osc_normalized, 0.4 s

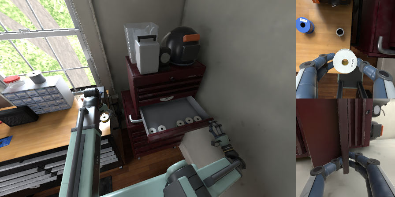R 332 -552 963, 98 0 21, -21 0 98, 4, tips 0 -10 144, 12 11 146, -12 11 146. L 563 129 983, 14 0 -99, 0 -100 0, 47, tips 0 32 145, 12 -32 146, -12 -32 146. Camera 41 -24 1594, 70 -21 -68, -28 -96 0

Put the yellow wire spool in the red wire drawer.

[0.000, 0.000, 0.000, 0.000, 0.000, 0.000, 1.00, 0.000, -0.057, 0.044, 0.000, 0.050, 0.029, 0.000, 0.051, 0.029, -0.014, -0.050, 0.012, 0.000, 0.000, 0.000, 0.50, 0.000, 0.000, 0.000, 0.000, 0.000, 0.000, 0.000, 0.000, 0.000]
